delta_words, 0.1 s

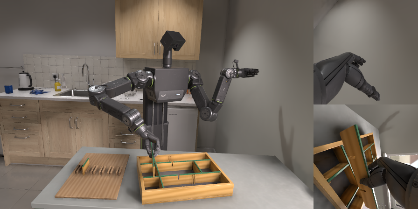R -7 461 867, 8 85 -53, 96 8 27, 1, tips 13 33 105, 18 48 106, 4 45 105, -10 42 103, -24 42 92. L 657 95 1351, 92 -3 -40, -40 0 -92, 81, tips 13 10 103, 18 -89 104, 3 -90 105, -11 -90 102, -24 -88 86. Base. Camera 578, 1 24 97, 100 -3 0

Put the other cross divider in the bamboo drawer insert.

R right 77 down 8 near 7 ccw 4 close 1t499508497i500496499m500498499r500498499l500500500 L right 0 tipaway 0 B500500500
